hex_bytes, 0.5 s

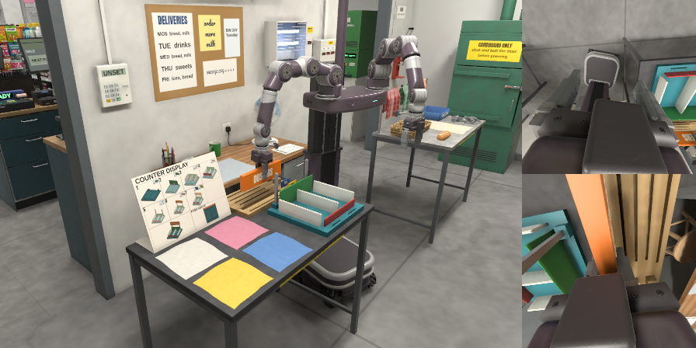R -1 686 1680, -1 100 -1, -77 0 64, 26. L 698 539 1697, 0 100 0, -83 0 -56, 94. Base. Camera 832, 0 37 93, 100 1 0

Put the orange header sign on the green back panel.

77C76334E800800800FEE800800800800800800000800800800
